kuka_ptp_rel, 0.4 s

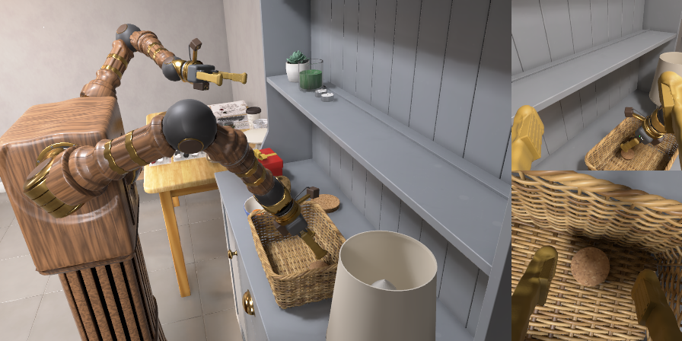R joints 121 24 23 100 64 25 95, 584 -240 102, 53 0 -85, 0 -100 0, 67. L joints 147 47 53 134 7 26 132, 458 46 481, 69 -72 -7, -70 -69 21, 100. Torso joints 491. Camera 294 -1022 736, 17 88 -45, 97 -23 -8

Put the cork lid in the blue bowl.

R: PTP_REL {A1 -8.87, A2 -0.15, A3 2.71, A4 -6.32, A5 -5.97, A6 0.09, A7 2.82}
